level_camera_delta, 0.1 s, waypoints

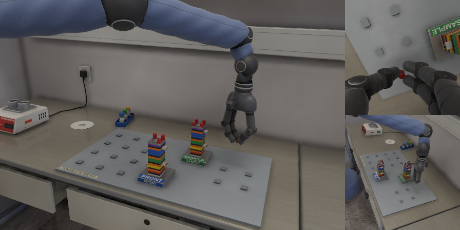R 246 423 938, 0 100 2, -68 -1 74, 4, tips 0 -16 177, 15 9 177, -15 11 179. Base. Camera 552, 1 34 94, 100 -2 0

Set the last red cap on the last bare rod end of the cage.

R454477484500502501496t500504499i500500500m500495498 B500500500
